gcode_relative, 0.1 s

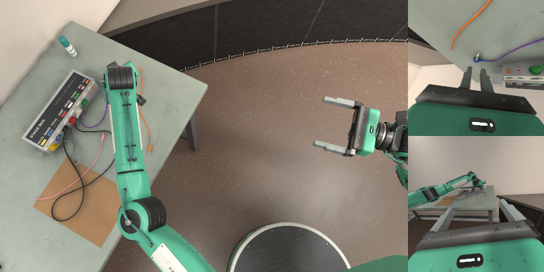R 510 -68 246, 56 82 -7, 83 -56 5, 110. L 912 428 70, 60 14 -79, -27 96 -4, 20. Camera 340 288 959, 30 -8 -95, -29 -96 -1

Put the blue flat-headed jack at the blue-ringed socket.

T2 G91 G1 X-0.7 Y-0.7 Z0.0 A0.2 B-0.2 C-0.5 S20.0
